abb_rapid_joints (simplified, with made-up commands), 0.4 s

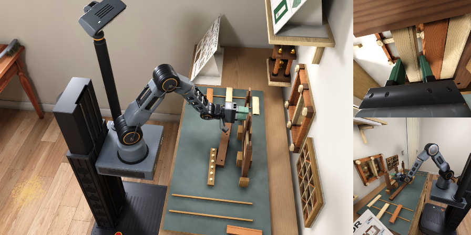R joints -30 33 116 33 -64 74, 598 202 179, 100 1 1, 1 0 -100, 35. Torso joints 502. Base. Camera 477 -956 1322, -13 68 -72, 99 16 -3
MoveAbsJ [-29.7,32.9,116.5,32.6,-64.0,74.3], v10, fine, tool0;
g_MoveTo 35.3;
Set_torso [501.6];
Set_base [0.0,0.0,0.0];

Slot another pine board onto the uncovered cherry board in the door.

MoveAbsJ [-29.9,32.4,117.1,32.9,-64.2,74.2], v10, fine, tool0;
g_MoveTo 50.3;
